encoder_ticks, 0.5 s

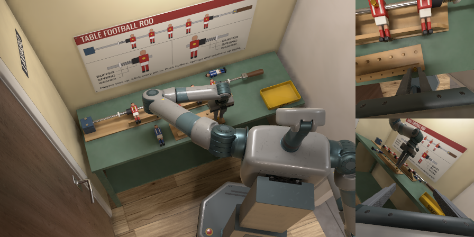R joints -36 25 -5 134 -92 34 -101, 344 -102 114, 60 79 -12, 73 -48 48, 128. L joints 54 55 -78 133 63 -91 104, 408 251 65, 0 0 -100, 46 -89 0, 22. Torso joints 822. Base. Camera -530 317 1791, 46 8 -89, 15 -99 -1
1643,2328,1990,3571,1001,2438,900,128,2663,2670,1164,3560,2767,1016,3226,22,822,0,0,2048

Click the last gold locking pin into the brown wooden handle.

1643,2328,1990,3571,1001,2438,900,128,2653,2666,1158,3550,2753,1024,3221,22,822,0,0,2048
